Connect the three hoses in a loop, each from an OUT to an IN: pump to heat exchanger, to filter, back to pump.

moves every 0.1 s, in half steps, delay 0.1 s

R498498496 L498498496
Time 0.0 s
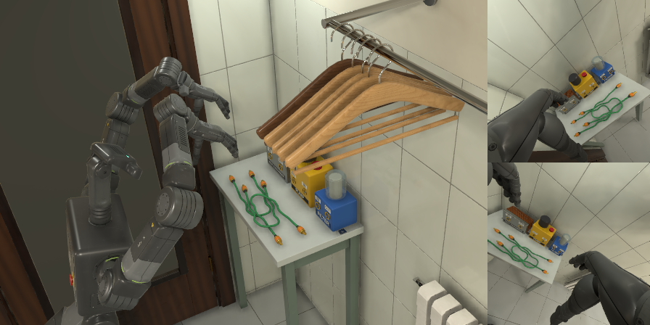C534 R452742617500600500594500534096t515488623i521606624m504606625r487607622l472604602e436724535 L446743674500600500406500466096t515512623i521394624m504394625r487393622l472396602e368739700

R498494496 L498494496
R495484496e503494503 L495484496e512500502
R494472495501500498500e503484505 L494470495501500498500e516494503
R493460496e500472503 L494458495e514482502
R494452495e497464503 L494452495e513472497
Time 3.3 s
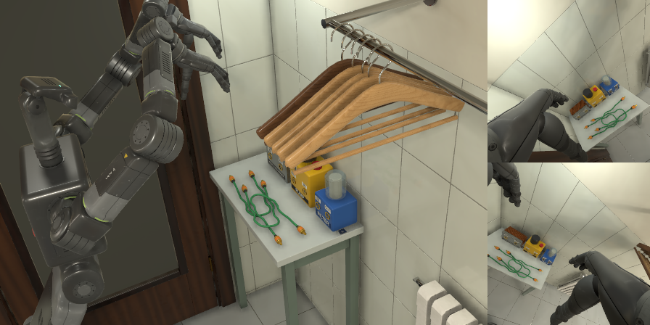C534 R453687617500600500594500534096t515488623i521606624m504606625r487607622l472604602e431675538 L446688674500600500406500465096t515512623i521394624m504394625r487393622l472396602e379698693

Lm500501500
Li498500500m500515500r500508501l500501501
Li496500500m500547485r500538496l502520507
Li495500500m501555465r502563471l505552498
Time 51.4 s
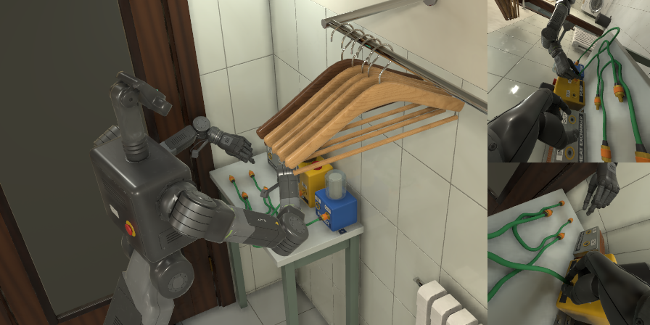C534 R511828673536592515461500592000t515539624i517553624m507545563r490543556l478542551e502780567 L471816717558580514438533571019t515477624i515430625m506456575r490460566l478461560e373789680

hold
Rt502524488i504481489
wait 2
R501498499500500500500
hold
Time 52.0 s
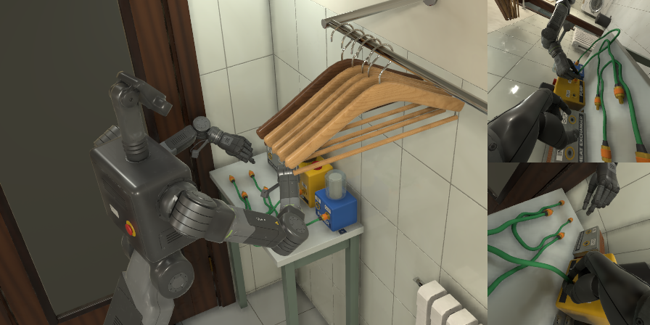C534 R511828673536592515461500592000t516544622i518548622m507545563r490543556l478542551e502780567 L471816717558580514438533571019t515477624i515430625m506456575r490460566l478461560e373789680

R501498499
hold
R500498497
hold
hold
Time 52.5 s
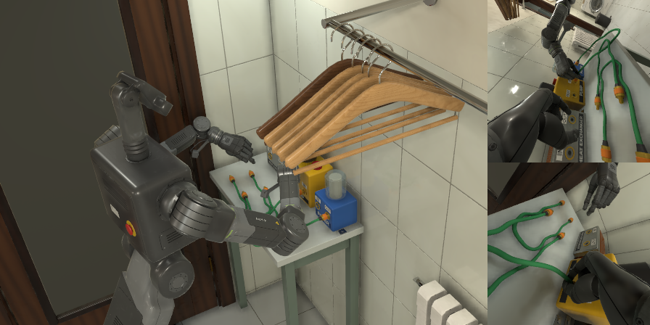C534 R511828673536592515461500592000t516544622i518548622m507545563r490543556l478542551e502780567 L471816717558580514438533571019t515477624i515430625m506456575r490460566l478461560e373789680

hold
hold
R500498497
hold
hold
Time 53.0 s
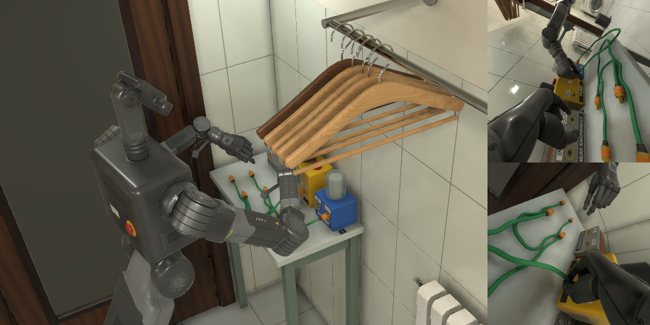C534 R511828672536592515461500592000t515544622i518548622m507545563r490543556l478542551e502780566 L471816717558580514438533571019t515477624i515430625m506456575r490460566l478461560e373789680

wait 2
Rt503519491i503485492m500500501r500499501l500499501
Rt501504498i500498499m500500502r500498503l500500503
Rt500490502i498511503m500499506r501496506l501498507
Rt500487502i498514503m500499510r500499505l501499504
Rt499488502i498513503r500499504
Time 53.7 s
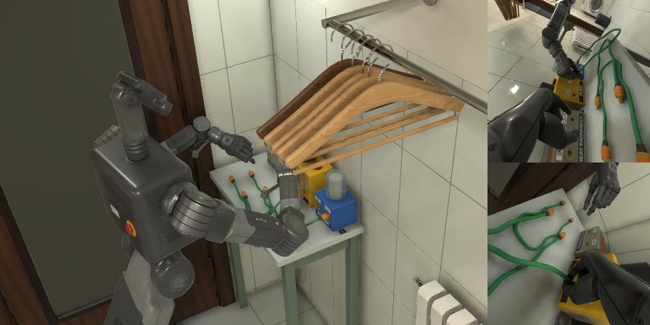C534 R511828672536592515461500592000t516539623i517554624m507544567r490540560l478540556e502780566 L471816717558580514438533571019t515477624i515430625m506456575r490460566l478461560e373789680

Rt499492501i499507501r500500502l500500502
Rr500500502
Rt500499500m499500501r500500502
Rt500501500r500500502
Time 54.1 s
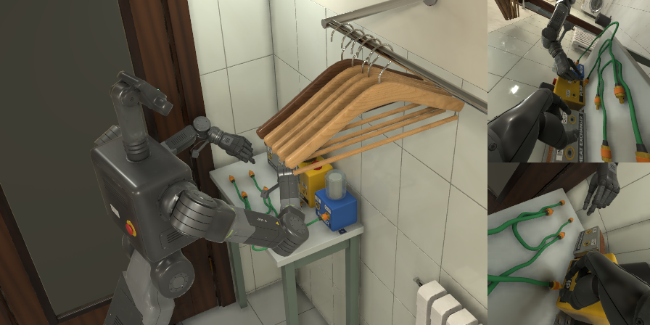C534 R511828672536592515461500592010t515529625i515563625m507544573r490540563l478540558e502780566 L471816717558580514438533571019t515477624i515430625m506456575r490460566l478461560e373789680

Rt500502500r500500502l500499501
R501496499504498493500
R500494500509496481500
R499494499513496474500l501500501
R497494497513496471500
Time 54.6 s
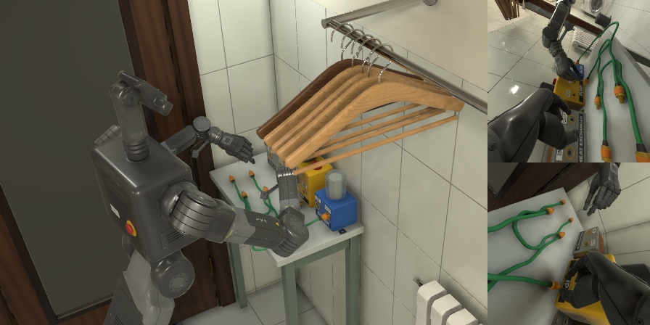C534 R511828673540590518460500592008t515530625i515563625m506544574r490540566l478539559e502781565 L471816717558580514438533571019t515477624i515430625m506456575r490460566l478461560e373789680

R497496497510496480500
R497498497
hold
R500498497
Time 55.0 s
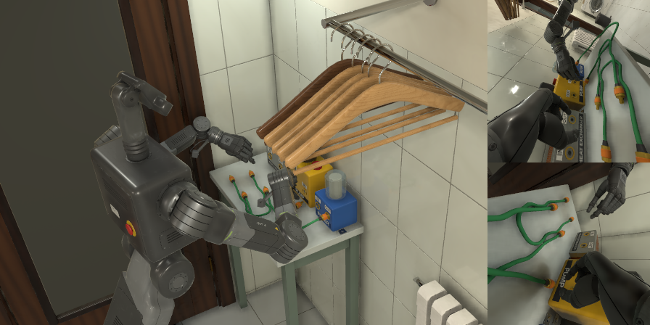C534 R511827673552582525457500590008t515530625i515563625m506544574r490540566l479539560e501783563 L471816717558580514438533571019t515477624i515430625m506456575r490460566l478461560e373789680

hold
Rt500505500i500496500
Rt500506500i500495500
Ri501495500
Rt500505500i501494500
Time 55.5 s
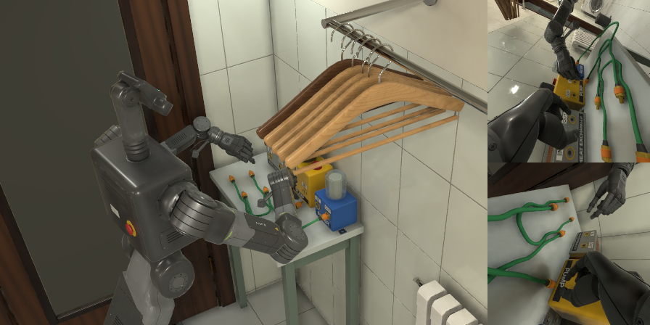C534 R511827673552582524457500590003t515534625i515561626m506544574r490540566l479539560e501783563 L471816717558580514438533571019t515477624i515430625m506456575r490460566l478461560e373789680

Rt500505500i501495500
Rt500505500i500495500
Rt500504500i500495500
Rt500508497i501492497m500499499r500500499l500500499
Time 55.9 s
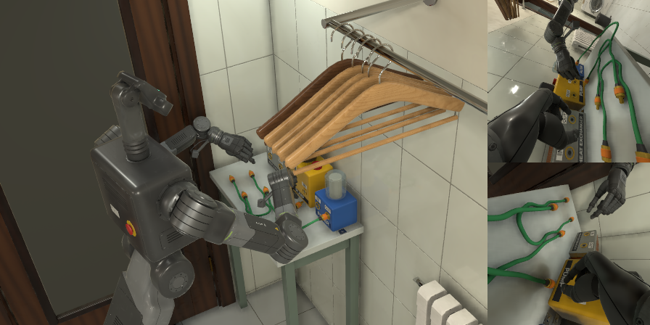C534 R511827673552582524457500590000t515540625i516555626m506544574r490540566l479539560e501783563 L471816717558580514438533571019t515477624i515430625m506456575r490460566l478461560e373789680

Rt501516493i503483493m501500497r500500497l500500497
Rt502523490i504478490
Rt501513495i502487495m500500497r500500497l501501497
Rt501505498i501495498m500500497r500500498l501500498
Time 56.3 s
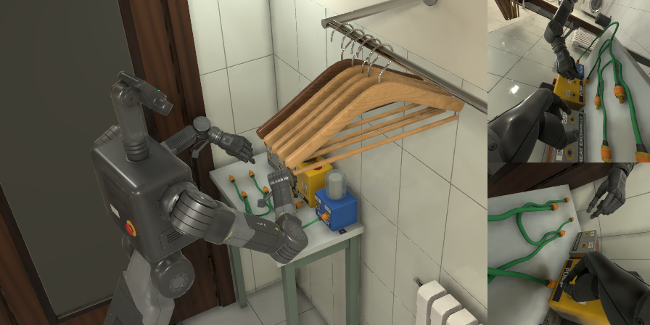C534 R511827673552582524457500590000t514543624i517552625m507544571r490540563l479539557e501783563 L471816717558580514438533571019t515477624i515430625m506456575r490460566l478461560e373789680

R500496494500492500500t501501499i501499499m500500498
R500494492500482500500t501491500i500509501m500500502r500500501l500500501
R499492486500468500500t501482500i499517501m500500504r500500502l500500503
R499492483500456500500t500481500i498518500m500500505
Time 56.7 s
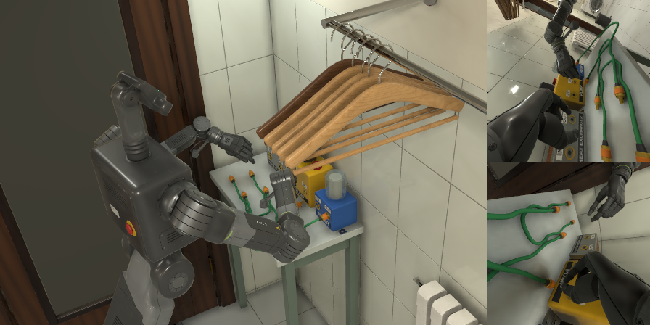C534 R511827673550582528451500587000t515538624i517556626m506544571r490540562l479540556e502782562 L471816717558580514438533571019t515477624i515430625m506456575r490460566l478461560e373789680

R499492483500452500500t500487500m500500502r500500502
R501490487500458500500m500500501r500500502l500500501
R499492489501468501500t500499500l500499501
R498492493501478501500
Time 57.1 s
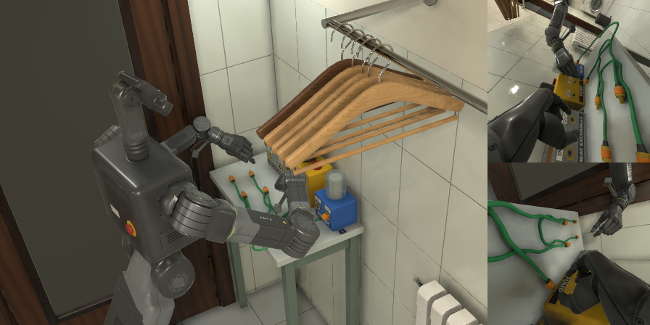C534 R511825671540582541428501569020t515522624i515572625m506544574r490540565l479540559e509775559 L471816717558580514438533571019t515477624i515430625m506456575r490460566l478461560e373789680

hold
R500496497500496500500
hold
hold
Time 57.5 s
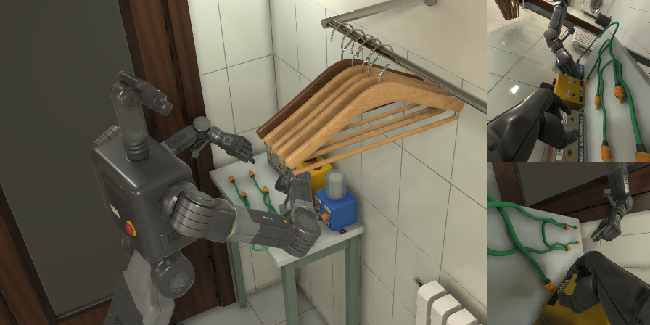C534 R510825670536582544423500564020t515522624i515572625m506544574r490540565l479539560e510774559 L471816717558580514438533571019t515477624i515430625m506456575r490460566l478461560e373789680

hold
R500514497t500503500i500498500
R498530496t500504500i500496500
R498550496500502500500
R497556497t500503500i500496500
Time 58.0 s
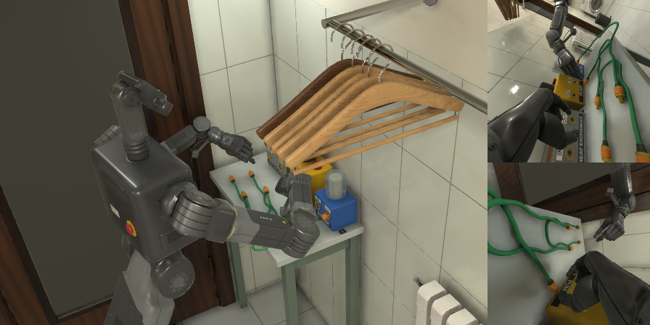C534 R510829670536582544423500564016t515525624i515569625m506544574r490540565l479539560e509775559 L471816717558580514438533571019t515477624i515430625m506456575r490460566l478461560e373789680

R497550497i500496500
R497536497t500502500i500496500
R500518497t500502500i500496500
R500508497t500503500i500496500
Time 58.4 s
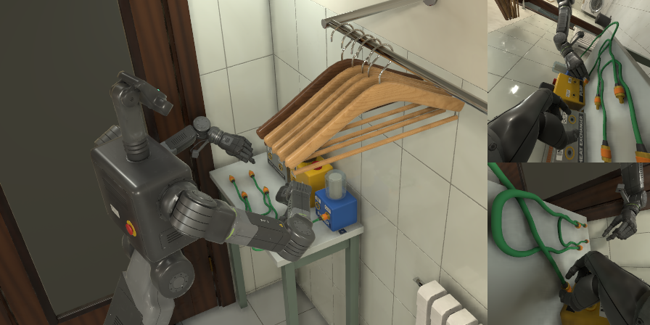C534 R510838670537582544423500564012t515527624i515565626m506544574r490540566l479539560e506779560 L471816717558580514438533571019t515477624i515430625m506456575r490460566l478461560e373789680

Ri500496500
Rt500503500i501496500
Rt500503500i501496500
Ri501496500
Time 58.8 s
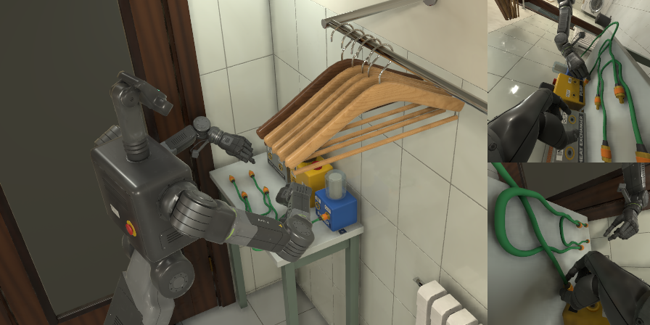C534 R510839670537582544423500564006t515531624i516560626m506544574r490540566l479539560e505780560 L471816717558580514438533571019t515477624i515430625m506456575r490460566l478461560e373789680

Rt500503500i500496500
Ri500495500
Rt500503500i500498500
Rt500503499i501495498
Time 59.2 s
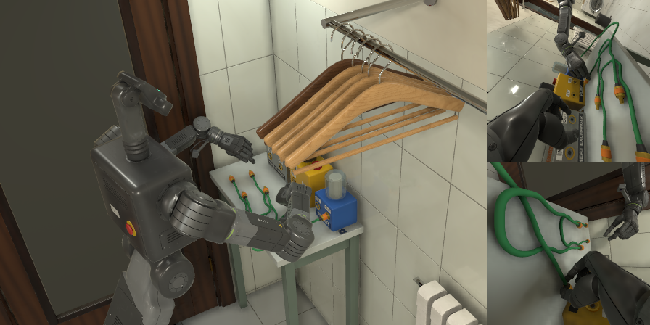C534 R510839670537582544423500564003t515532624i516557626m506544574r490540566l479539560e505780560 L471816717558580514438533571019t515477624i515430625m506456575r490460566l478461560e373789680

Rt501510497i502489495m500500497r500501498l500501498
Rt501516495i503483493r500500497l501500497
Rt502517494i503482493m500500497l501500497
Rt501517494m500500497r500500497l501501497
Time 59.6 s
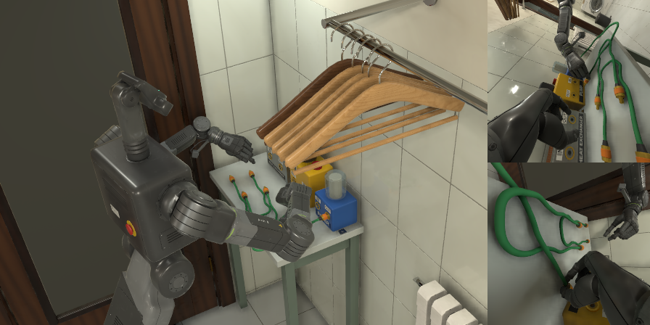C534 R510839670537582544423500564001t516534624i518555625m506544571r490540563l479539557e505780560 L471816717558580514438533571019t515477624i515430625m506456575r490460566l478461560e373789680

Rt501517494i501482492m500500497r500500497l501500497
R500500497t501520493i500480491m500500497l500500498
R497498497t502525490i502475487m500500497r500500497l500500498
R491486495t503523491i504476489m500500497l500500498
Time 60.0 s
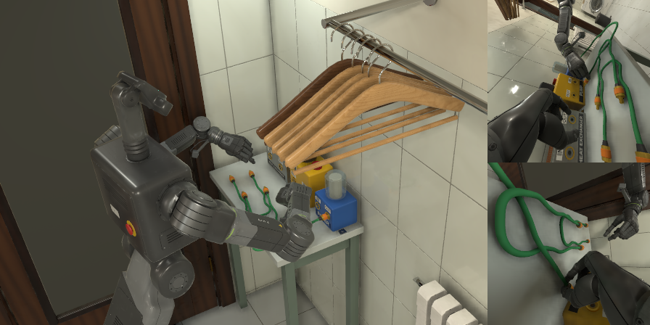C534 R510839670537582544424500564000t514534624i516555625m506544568r491540560l479539554e505780560 L471816717558580514438533571019t515477624i515430625m506456575r490460566l478461560e373789680

R480472490500502500500t502516495i503483493m500500497r499501497l500501498
R470454486500512500500t502513496i502486494m500500497l500501498
R464442486500522500500i502485494
R473448494501536499500i503485494m500501498r500501499l500501499
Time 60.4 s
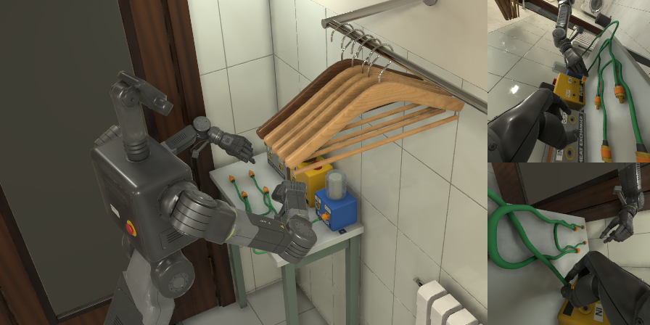C534 R506833668539582542427500568000t514534624i516555625m507544564r490541557l479540552e507779558 L471816717558580514438533571019t515477624i515430625m506456575r490460566l478461560e373789680

R486466504500546500500
R495482509500546500500t503516495i503483494r500502499l500501499
R499486510500538500500t503517495i503482493
R500490506501526499500t503520493i503479491
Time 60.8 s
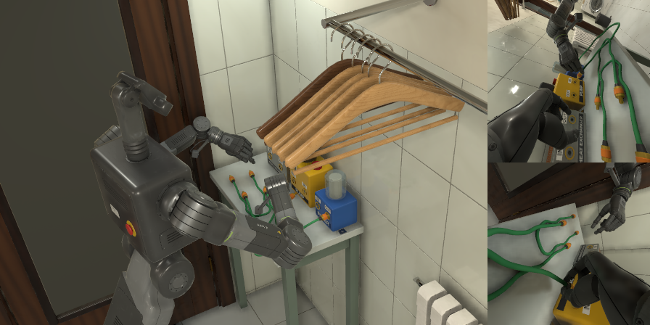C534 R503827669549582530448500585001t514533624i517554626m507545563r490542556l478542551e503783557 L471816717558580514438533571019t515477624i515430625m506456575r490460566l478461560e373789680

R500492503501518499500t503521492i501479490
Ri497481491
R499496499500504500500t505519493
hold
